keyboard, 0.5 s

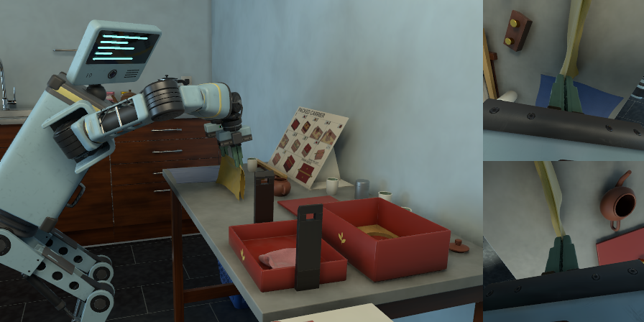R -7 352 1523, 17 98 5, 94 -18 28, 2. L -62 353 1702, 16 99 5, -94 17 -29, 2. Base. Camera 479, 0 22 98, 100 -1 0

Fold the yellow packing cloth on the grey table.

R> d4 r9 w2 l1 x2 L> d4 r9 w1 l1 x1
